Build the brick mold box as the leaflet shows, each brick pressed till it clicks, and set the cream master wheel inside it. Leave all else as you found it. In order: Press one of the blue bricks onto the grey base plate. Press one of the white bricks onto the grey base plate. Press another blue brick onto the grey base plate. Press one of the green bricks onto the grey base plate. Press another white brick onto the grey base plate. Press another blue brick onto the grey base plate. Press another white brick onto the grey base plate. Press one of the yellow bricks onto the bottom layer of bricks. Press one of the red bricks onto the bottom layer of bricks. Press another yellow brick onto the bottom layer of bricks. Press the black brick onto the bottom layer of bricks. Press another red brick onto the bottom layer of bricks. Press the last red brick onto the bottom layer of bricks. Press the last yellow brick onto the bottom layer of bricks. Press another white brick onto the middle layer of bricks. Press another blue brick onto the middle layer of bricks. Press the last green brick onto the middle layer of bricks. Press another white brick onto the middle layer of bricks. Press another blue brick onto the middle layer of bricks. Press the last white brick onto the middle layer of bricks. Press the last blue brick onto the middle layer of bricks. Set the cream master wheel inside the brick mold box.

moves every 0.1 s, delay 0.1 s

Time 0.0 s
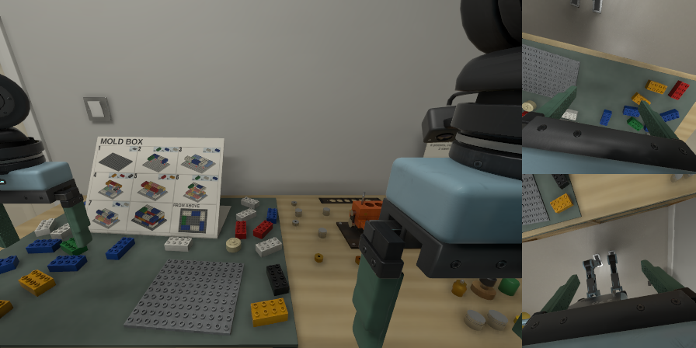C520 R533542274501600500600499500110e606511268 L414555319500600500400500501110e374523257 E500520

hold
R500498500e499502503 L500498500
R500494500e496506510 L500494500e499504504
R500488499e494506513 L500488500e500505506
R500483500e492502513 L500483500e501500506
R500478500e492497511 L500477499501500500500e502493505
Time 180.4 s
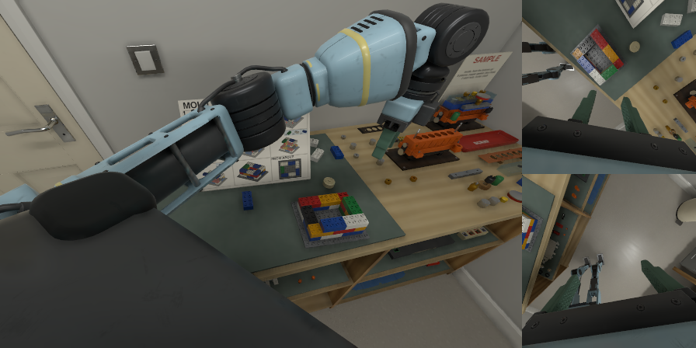C545 R611562248500600500584500445110e630530177 L568571339500600500569500573046e496538323 E533545

L500484500500493500500
L500495500
hold
hold
hold
B500498503
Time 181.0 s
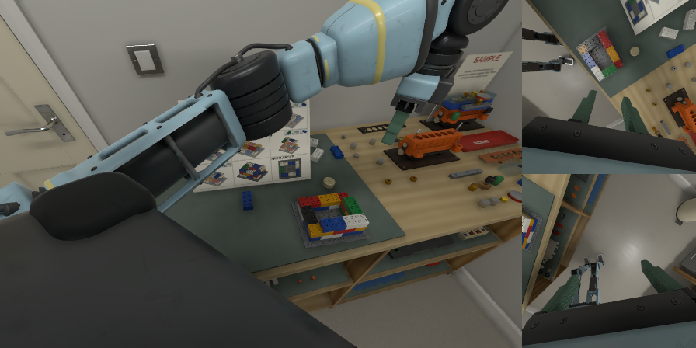C545 R611562248500600500584500445110e630530177 L568563339500600500560500580046e497532321 E533545

B500496508
B500493514
B500490520
B500486525
B501484530
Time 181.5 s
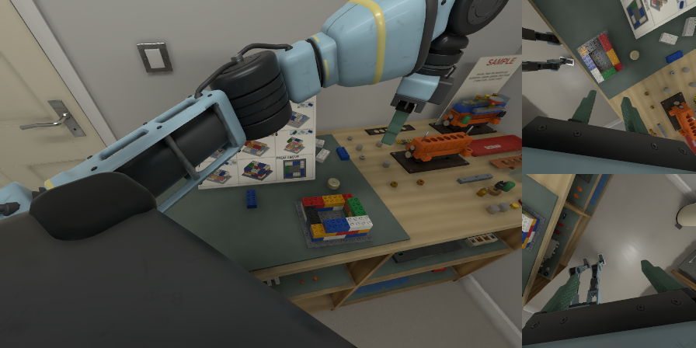C545 R611562248500600500584500445110e629530176 L568563339500600500560500580046e498532321 E533545

B501481536
B501478542
B501476546
B501474550
B501472554
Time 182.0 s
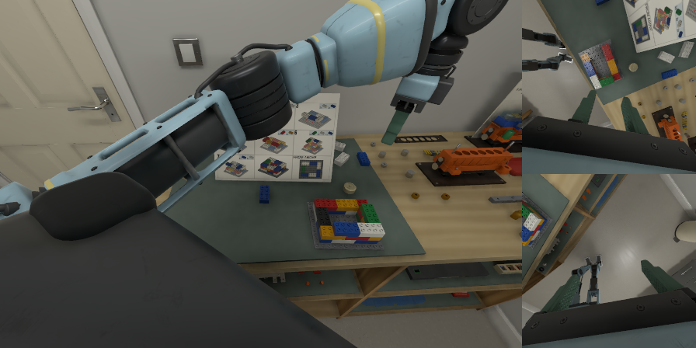C545 R611562248500600500584500445110e628530176 L568563339500600500560500580046e498533322 E533545

B501469559
B502467563
B502466566
B502465569
B502463571
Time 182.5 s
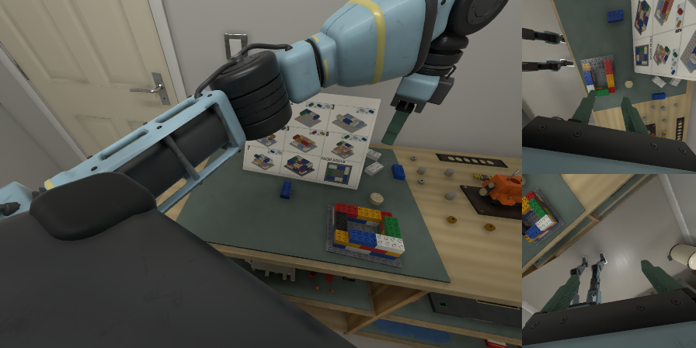C545 R611562248500600500584500445110e630530177 L568563339500600500560500580046e497533321 E533545

B502462573
B503461575
B503460576
B503460578
B503460577
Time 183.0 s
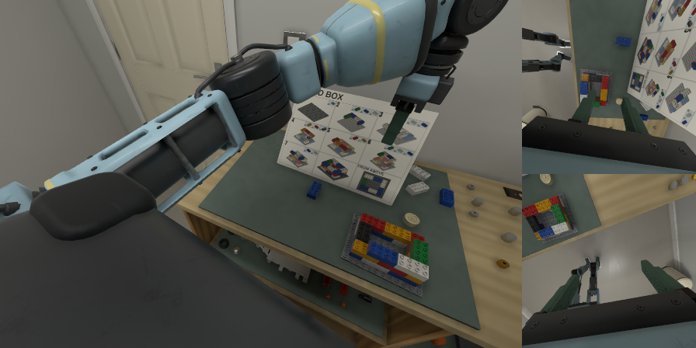C545 R611562248500600499584500445110e627530175 L568563339500600500560500580046e498533322 E533545

B503460578
B502461576
B502461575
B502461575
L500500500 B502462573
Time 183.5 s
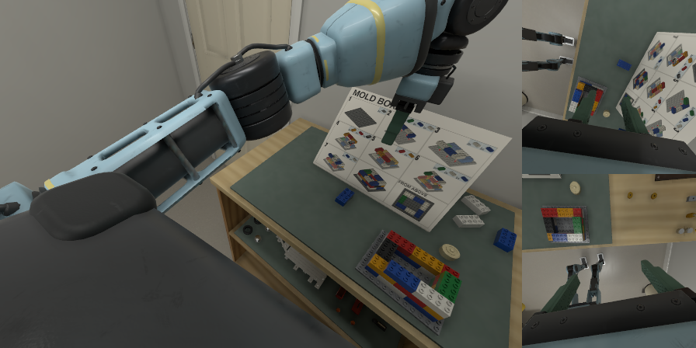C545 R611562248500600499584500445110e630530177 L568563339500600500560500580046e497533321 E533545

B502463571
B502465568
B502466565
B502468561
B502470557
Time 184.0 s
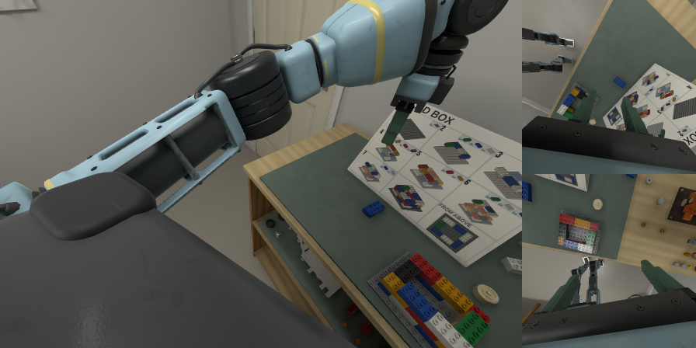C545 R611562248500600499584500445110e628530175 L568563339500600500560500580046e498533322 E533545

B501472553
B501475550
B501477545
B501479540
B500482534
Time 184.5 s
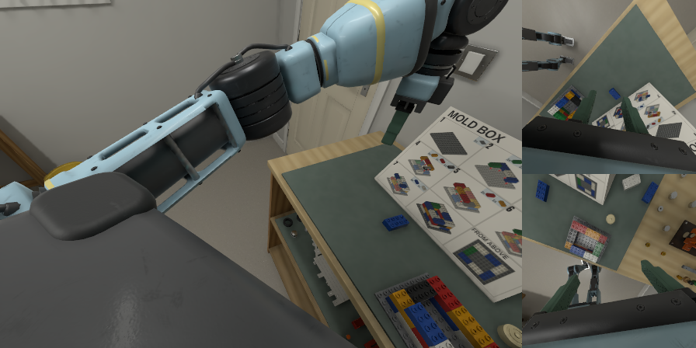C545 R611562248500600500584500445110e630530177 L568563339500600500560500580046e497533321 E533545

B500485529
B500488524
B500491518
B500494512
B500496507
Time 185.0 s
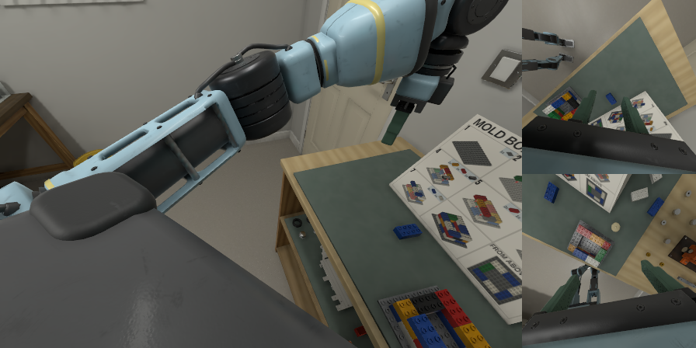C545 R611562248500600500584500445110e630530177 L568563339500600500560500580046e497533321 E533545

hold
hold
hold
hold
hold
hold
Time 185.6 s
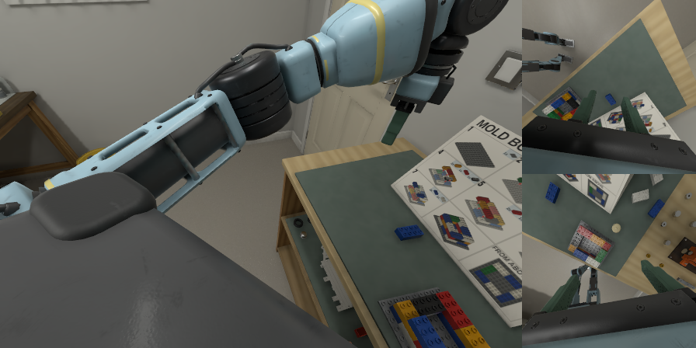C545 R611562248500600500584500445110e630530177 L568563339500600500560500580046e497532321 E533545

E493499
E473498
E442497
E408496
E379495
E359494
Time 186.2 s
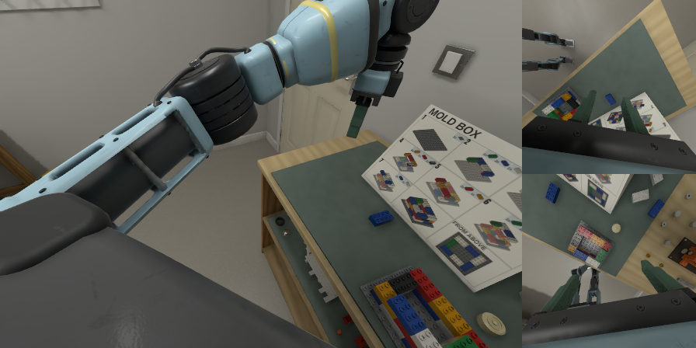C544 R607562263500600500591500458110e636531196 L552563348500600500548500588046e484533320 E525545

E350494
E352494
E366494
E391495
E425497
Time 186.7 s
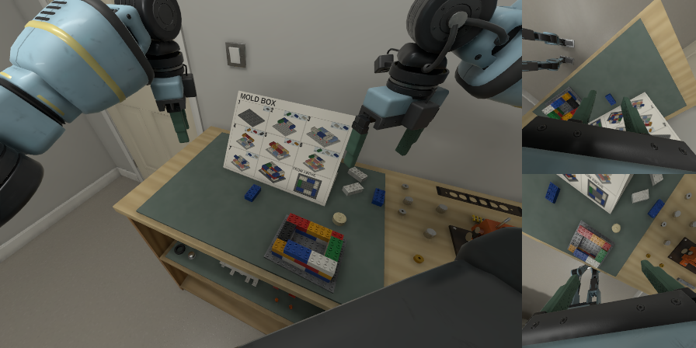C542 R548563331500600500593500537110e617531305 L449564348500600500469500595046e423533279 E478543

hold
hold
hold
hold
hold
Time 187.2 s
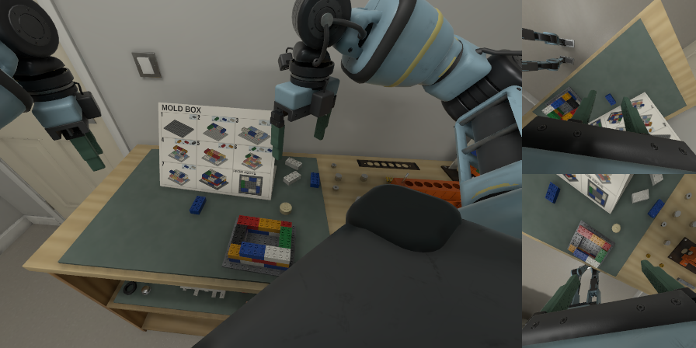C542 R520563340500600500580500560110e593532333 L420564331500600500445500584046e413534258 E463542

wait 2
L495500485e479501487
L490500469e460499473
L484500456e451495461
L483500450e453488455
L483501447e458482451
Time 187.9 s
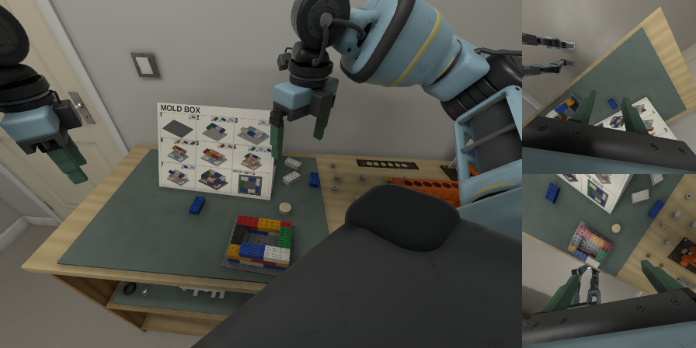C542 R520563340500600500580500560110e593532333 L416564320500600501445499584046e399533248 E463542

L484501447e464485449
L484500447e469494451
L484501447e473502454
L483501447e476503452
L483500448e481495449
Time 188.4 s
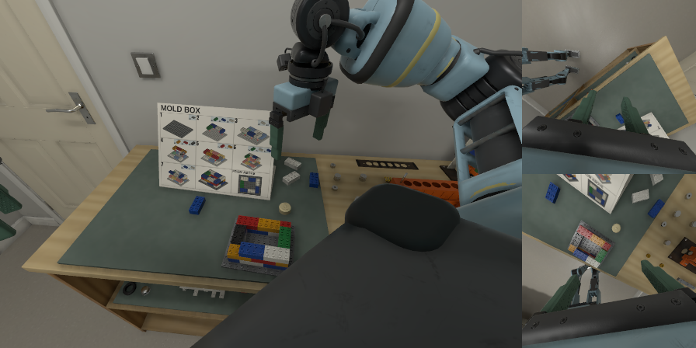C542 R520563340500600500580500560110e593532333 L407565293500600501445499584046e380528222 E463542

L483500448e485495448
L484500448e488501449
L484500448
L483500448
L483500449
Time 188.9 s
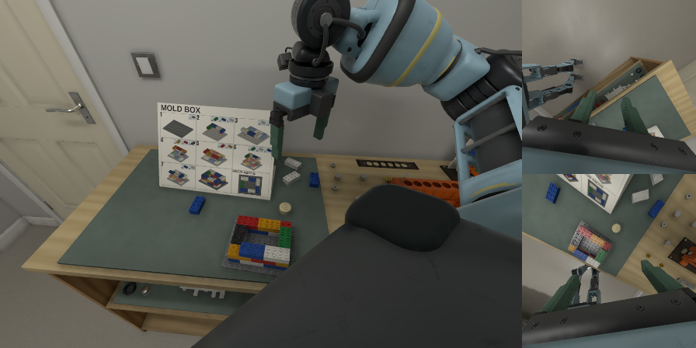C542 R520563340500600500580500560110e593532333 L398565265500600501445499584046e372529194 E463542

L484500451
L487500459
L491500469
L495500483
hold
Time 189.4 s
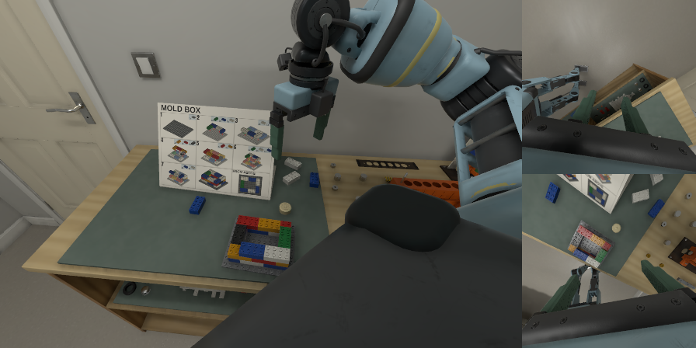C542 R520563340500600500580500560110e593532333 L390565242500600501445499584046e372534171 E463542

hold
hold
R503509509498507500495
R506518519495513501489
R508524525494517501500
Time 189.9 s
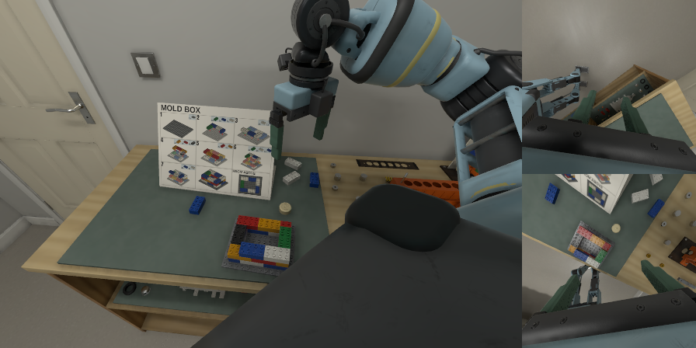C542 R520564341500600499582500557105e594532333 L390565240500600500445500584046e372534169 E463542

R508525526494518501494
R508525525494518501500
R508524525494518501495
R508524525494518501500
R507524525494517501494
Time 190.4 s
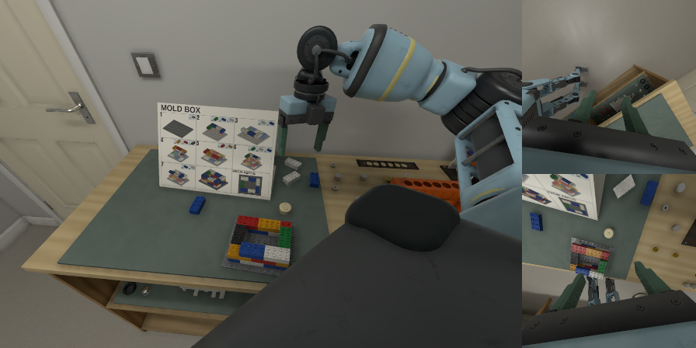C542 R524576353497599489595506531088e597538332 L390565240500600500445500584046e372534169 E463542

R507524526494517501500
R507524526494518501494
R507524525494518501500
R507524525494518501495
R507524526494518501500
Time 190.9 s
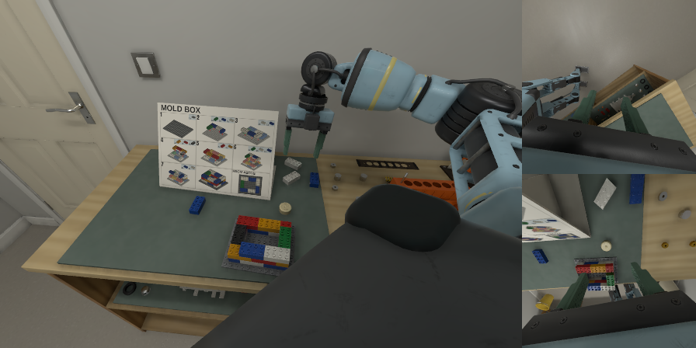C542 R529591368489597478599510493076e596542333 L390565240500600500445500584046e372534169 E463542

R507524526494517501494e491503505
R507524526494517501500
R507523526494518501494
R507525526494518500500
R507524526494518500494
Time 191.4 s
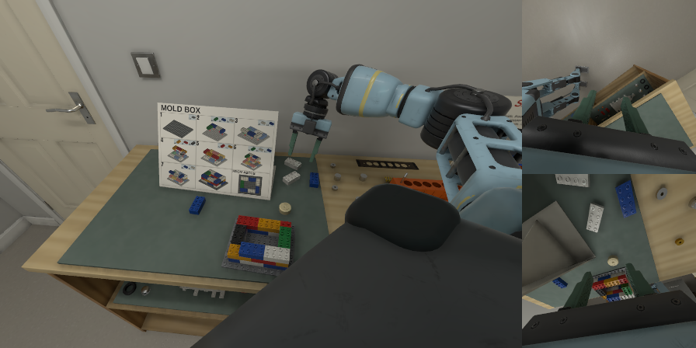C542 R532604382479594472591508460059e591546336 L389565241500600500445500584046e372534169 E463542

R506524526495517501500
R507524526495517501495
R507523525494517501500
R506521524495516501497
R505520520496513500500
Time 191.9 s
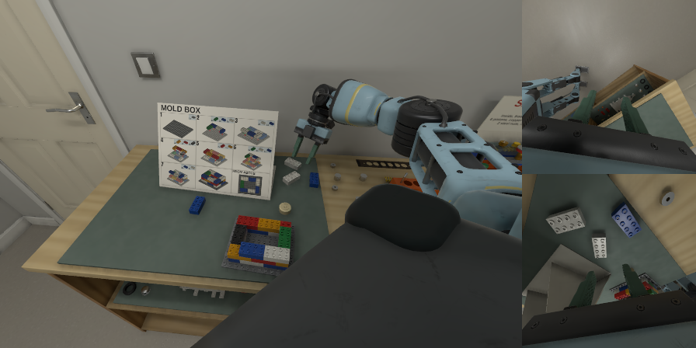C542 R536616395468590470574503433048e579553340 L389565241500600500445500584046e372534169 E463542

R504519515497509500500
R502516509498506500500
R501510504
hold
R501500501500501500500
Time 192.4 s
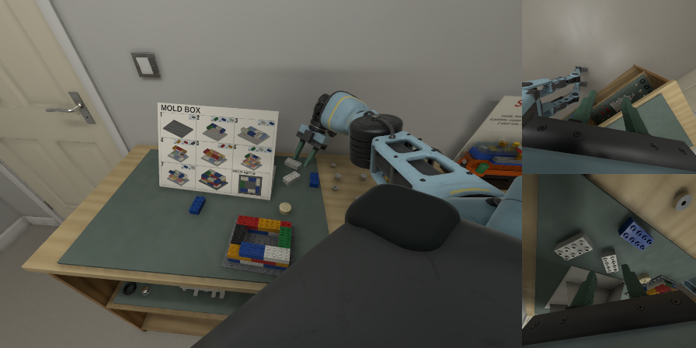C542 R538625402463588470562500422045e560561343 L390565241500600500445500584046e372534169 E463542

Re506498500
Re508498500
R501500500e504499500
Re500499499
hold
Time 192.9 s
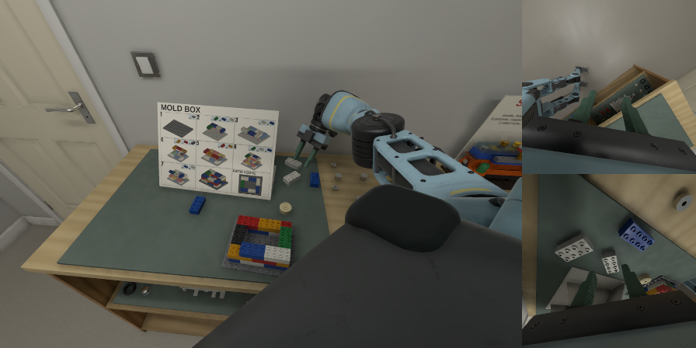C542 R538625402463588471562500421045e562560343 L390564240500600500445500584046e372534169 E463542

R499504499
R494516494501500500500
R490525489501501500500
R491525489
R492520493
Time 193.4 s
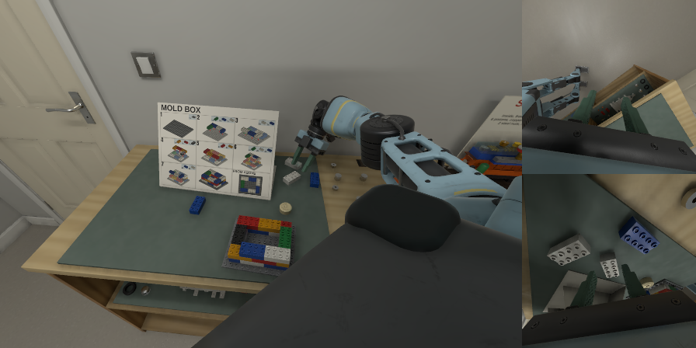C542 R536631399463588471561500421045e568561342 L390564240500600500445500584046e372534169 E463542

R493515496
R495509497
hold
R501501500
R501500500500500500460
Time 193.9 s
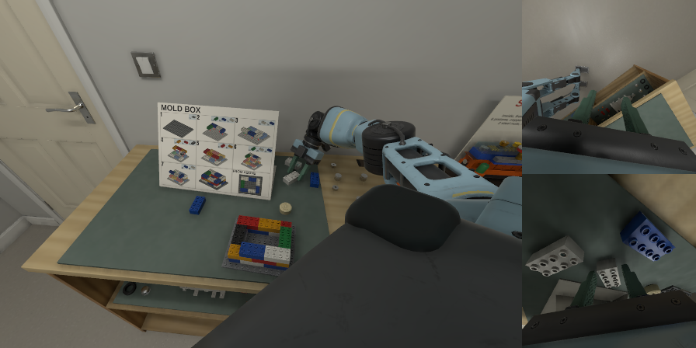C542 R533638397463588472561500421045e569564341 L390564240500600500445500584046e372534169 E463542

R499500500500500500460
R500500500500500500460
R500500500
hold
hold
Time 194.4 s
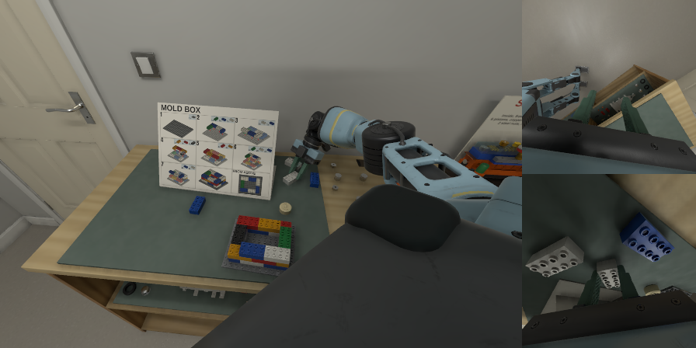C542 R533638397463588472561500421030e568564341 L390564240500600500445500584046e372534169 E463542

R502485502
R503469502500499500500
R501463493500497500500
R497467481500493500500
R489474469500490500500
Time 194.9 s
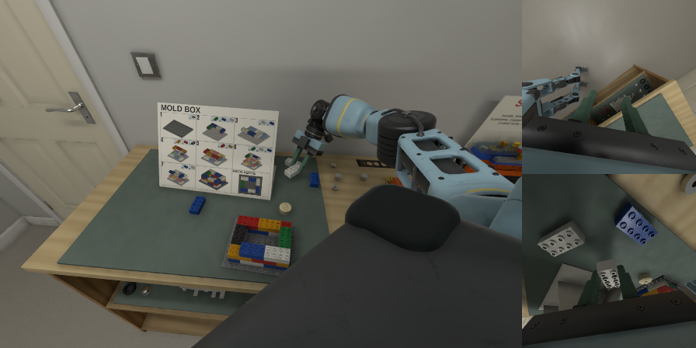C542 R533626395464589471564500423030e574558341 L390564240500600500445500584046e372534169 E463542

R481480460500488500500
R476485455499487500500
R474487454499487500500
R471491454499487500500
R470494455500487500500
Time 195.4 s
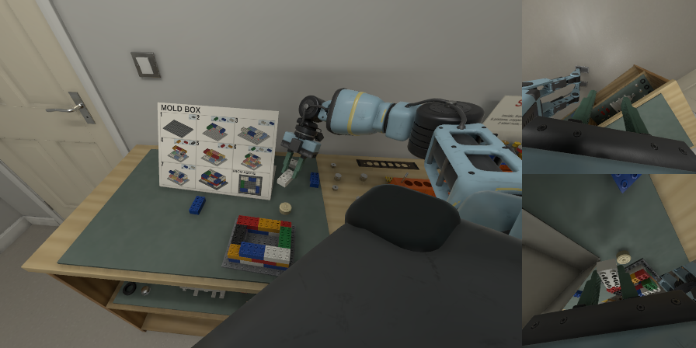C542 R524617376471589464578500437030e587551337 L390564240500600500445500584046e372534169 E463542

R468497456500487500500
R467498456499487500500e488497505
R467500457499487500500e484497506
R467500458500487500500e481499507
R467500457500487500500e476501508
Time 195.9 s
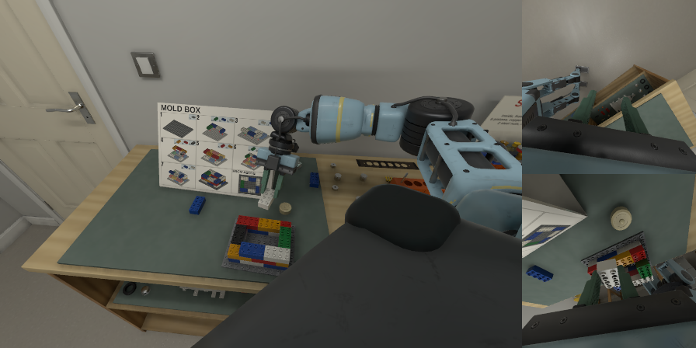C542 R507615353480589458590500457030e584550339 L390564240500600500445500584046e372534169 E463542

R467500457500487500500e474501508
R467499458499487501500e471501507
R469501459499488500500
R476505469500490500500
R486511481500494500500
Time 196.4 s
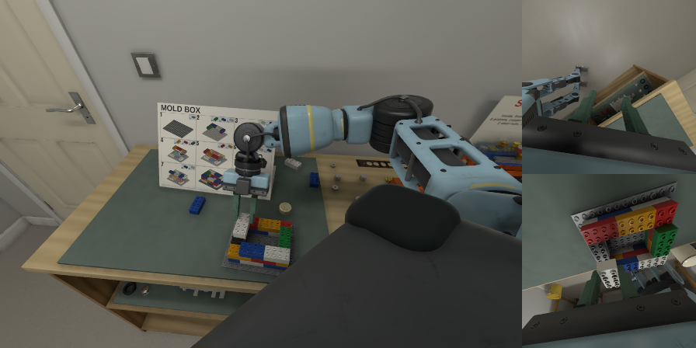C542 R488616328492588454598500482030e569551343 L390564241500600500445500584046e372534169 E463542

R494509492
R498503498
R500500500
hold
hold
R498503499
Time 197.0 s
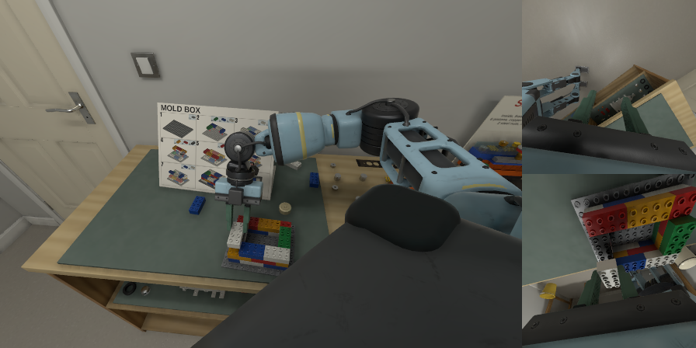C542 R485618325493588454599500485030e564553343 L390565240500600500445500584046e372534169 E463542

R495506498500501499500
R496507498500502499500
R498507499
R501510500
R502513500
